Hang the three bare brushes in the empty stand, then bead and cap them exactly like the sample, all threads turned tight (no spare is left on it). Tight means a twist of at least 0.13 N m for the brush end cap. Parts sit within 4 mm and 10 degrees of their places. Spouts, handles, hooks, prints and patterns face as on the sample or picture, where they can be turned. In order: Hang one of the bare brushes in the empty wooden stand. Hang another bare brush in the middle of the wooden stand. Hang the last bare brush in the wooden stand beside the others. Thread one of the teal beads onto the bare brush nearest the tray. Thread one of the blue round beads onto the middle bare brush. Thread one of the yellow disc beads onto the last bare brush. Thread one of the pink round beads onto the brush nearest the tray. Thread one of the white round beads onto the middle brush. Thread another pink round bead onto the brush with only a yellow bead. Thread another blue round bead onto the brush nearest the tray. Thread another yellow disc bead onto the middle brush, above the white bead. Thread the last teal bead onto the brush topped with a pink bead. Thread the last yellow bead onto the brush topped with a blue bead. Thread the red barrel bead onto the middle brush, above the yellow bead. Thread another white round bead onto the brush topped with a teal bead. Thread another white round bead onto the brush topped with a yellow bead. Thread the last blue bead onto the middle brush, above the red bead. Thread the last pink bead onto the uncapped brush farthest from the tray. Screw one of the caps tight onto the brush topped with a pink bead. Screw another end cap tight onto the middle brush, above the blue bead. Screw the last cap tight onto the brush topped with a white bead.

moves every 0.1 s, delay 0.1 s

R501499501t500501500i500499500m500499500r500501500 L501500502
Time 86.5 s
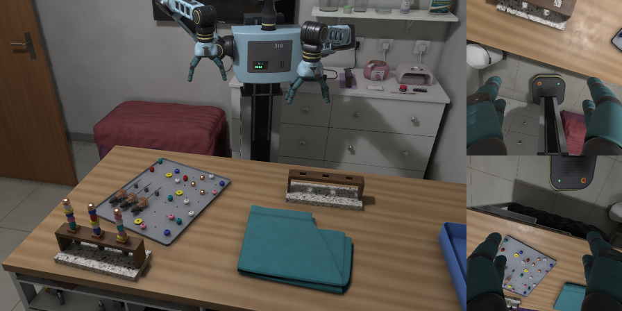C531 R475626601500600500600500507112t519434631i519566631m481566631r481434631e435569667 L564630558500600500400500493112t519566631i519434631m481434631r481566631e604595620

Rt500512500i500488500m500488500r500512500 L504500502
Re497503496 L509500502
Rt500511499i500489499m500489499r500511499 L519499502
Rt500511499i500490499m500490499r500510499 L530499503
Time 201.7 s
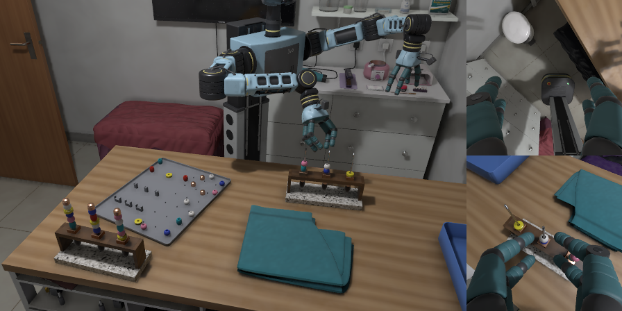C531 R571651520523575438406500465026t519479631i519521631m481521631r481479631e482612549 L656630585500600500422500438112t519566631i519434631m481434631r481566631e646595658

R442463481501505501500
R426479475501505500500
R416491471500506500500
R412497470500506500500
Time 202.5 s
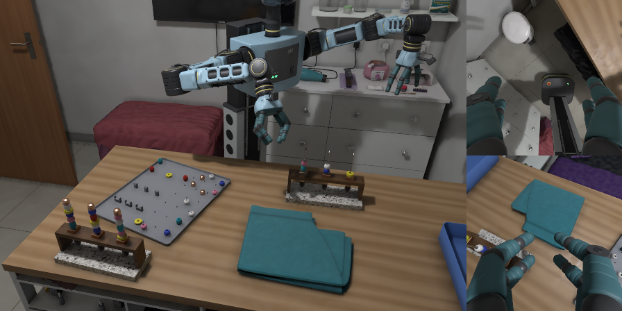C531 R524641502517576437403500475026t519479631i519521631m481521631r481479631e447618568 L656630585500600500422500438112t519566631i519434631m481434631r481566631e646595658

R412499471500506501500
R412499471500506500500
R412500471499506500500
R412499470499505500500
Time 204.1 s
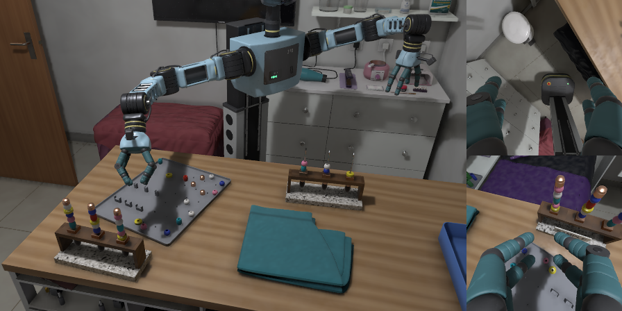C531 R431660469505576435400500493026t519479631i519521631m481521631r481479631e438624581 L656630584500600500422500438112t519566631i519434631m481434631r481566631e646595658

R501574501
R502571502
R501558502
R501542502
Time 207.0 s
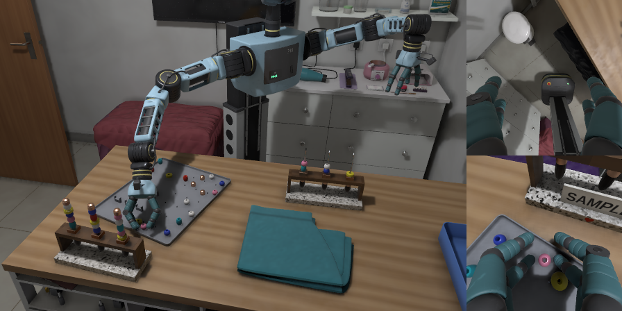C531 R431695469505576435400500493026t519479631i519521631m481521631r481479631e441626576 L656630584500600500422500438112t519566631i519434631m481434631r481566631e646595658

Rt500506500i500495500m500494500r500505500e501495498
Rt500506500i500495500m500494500r500505500
Rt500506500i500495500m500494500r500505500
Rt500506500i500495500m500498499r500501500
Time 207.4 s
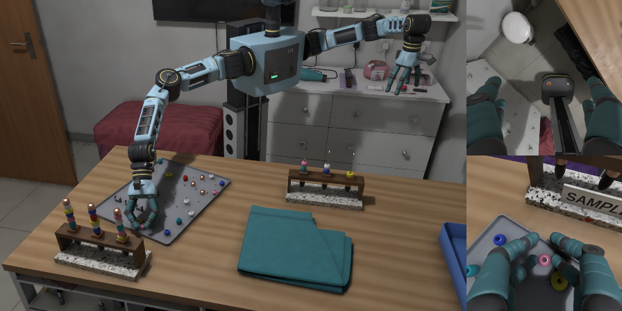C531 R431695469504575435400500493009t519488631i519514631m481516632r481484632e441624575 L656630585500600500422500438112t519566631i519434631m481434631r481566631e646595658

Rt500506500i500495500
Rt500506500i500495500r500500499
Ri500495500
R500498502i500495500
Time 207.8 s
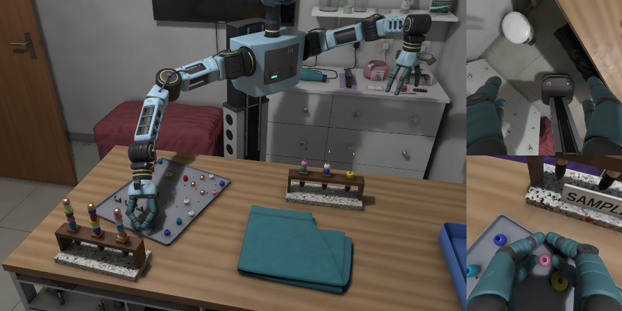C531 R431695469505575435400500493000t519495632i519509631m481517632r481484631e441624575 L656630584500600500422500438112t519566631i519434631m481434631r481566631e646595658

R500492502t500503499i500497499m500496499r500504499
R500485502t500504498i500495497m500493498r500506498
R500479501m500494498
R500478501
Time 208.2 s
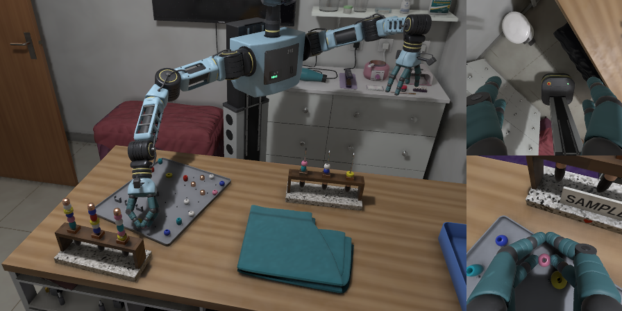C531 R431692469505576435400500493000t519496631i519508631m481515631r481484631e440624577 L656630584500600500422500438112t519566631i519434631m481434631r481566631e646595658

R500483502
hold
hold
hold
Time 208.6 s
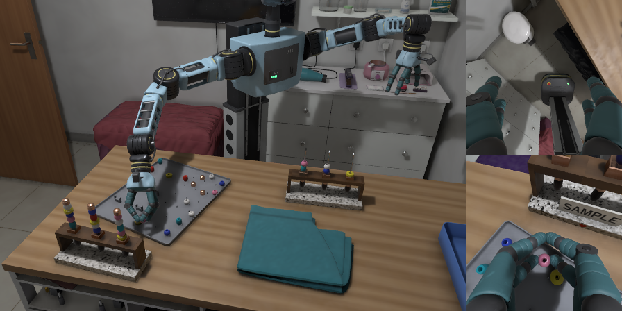C531 R431688469505576435400500493000t519496631i519508631m481515631r481484631e439624578 L656630584500600500422500438112t519566631i519434631m481434631r481566631e646595658

hold
R500491501i500496498
R503484502
R514476504
R528472508t500502498
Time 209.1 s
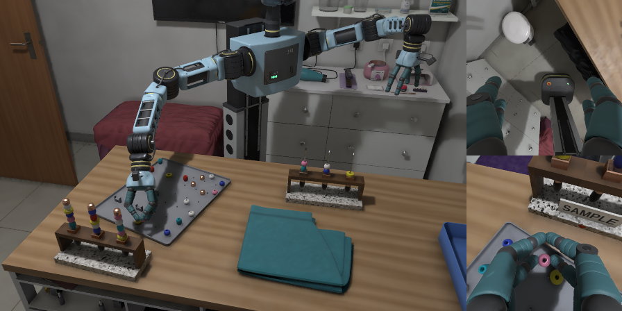C531 R431685469505576435400500493000t519496631i519509631m481515631r481484631e439623579 L656630584500600500422500438112t519566631i519434631m481434631r481566631e646595658

R548472512
R564474515
R576476517t500502499e496496508
R582477518e498497504
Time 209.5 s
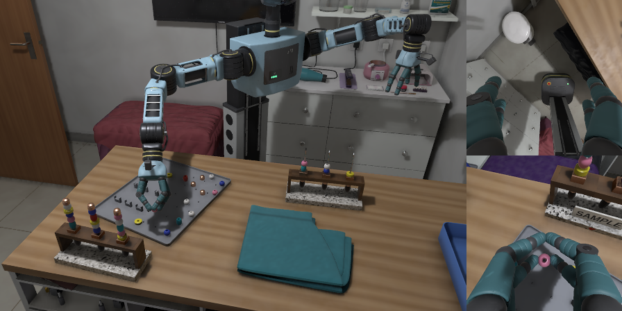C531 R443678472504576435400500493000t519496630i519508630m481515631r481484631e436622583 L656630585500600500422500438112t519566631i519434631m481434631r481566631e646595658

R584477519e502500497
R585478520
R585478520
R585478520
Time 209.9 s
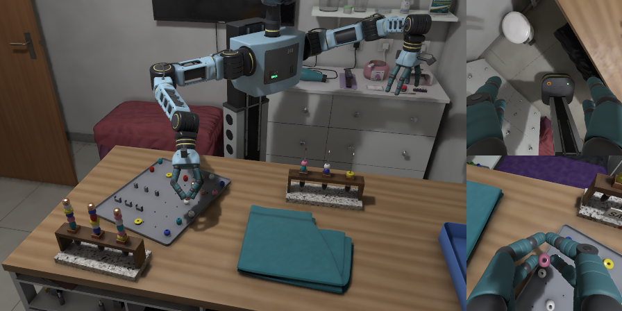C531 R468672477504576435400500493000t519495630i519508630m481515631r481484631e436621583 L656630584500600500422500438112t519566631i519434631m481434631r481566631e646595658

R585478520500499500500
R585479520
R585479520i500497498
R585479520
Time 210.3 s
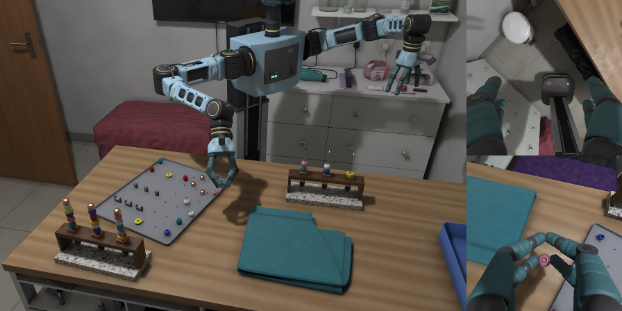C531 R498664484504576435400499493000t519495630i519508630m481515631r481484631e443620573 L656630584500600500422500438112t519566631i519434631m481434631r481566631e646595658

R585479520
R584478520i500497499
R584478520e553491460
R584478520499499499500e558489462
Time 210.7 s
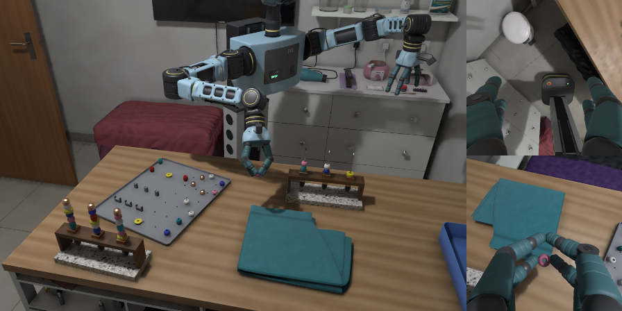C531 R524658489504576435400499493000t519495630i519509630m481515631r481484631e456618560 L656630584500600500422500438112t519566631i519434631m481434631r481566631e646595658

R584478520e565488465
R584478521e569486470
R584478521500499500500
R584479521
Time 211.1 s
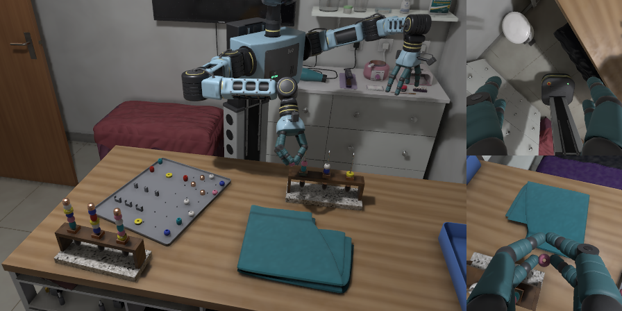C531 R547652494505575434400500492000t519495630i519509630m481515631r481484631e471615552 L656630584500600500422500438112t519566631i519434631m481434631r481566631e646595658

R584479521
R583481520
R577487519
R568494517
